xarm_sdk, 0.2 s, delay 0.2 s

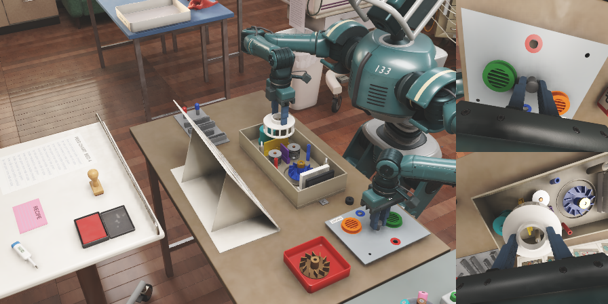R 353 -128 168, 0 -1 -100, 4 100 -1, 51. L 288 312 40, 0 0 -100, 100 1 0, 21. Base. Camera 1047 1027 1008, -32 -74 -59, -90 43 -4
right.set_servo_cartesian([352.6, -128.4, 168.0, -179.5, 0.2, 177.8])
right.set_gripper_position(392)
left.set_servo_cartesian([287.7, 312.0, 40.0, -179.9, -0.2, 90.7])
left.set_gripper_position(161)
base.move(0.0, 0.0, 0.0)

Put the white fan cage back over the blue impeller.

right.set_servo_cartesian([348.5, -16.2, 166.7, -179.9, 0.2, 177.8])
right.set_gripper_position(315)
left.set_servo_cartesian([288.1, 311.9, 40.1, -179.9, -0.1, 90.7])
left.set_gripper_position(0)
base.move(0.0, 0.1, 0.0)
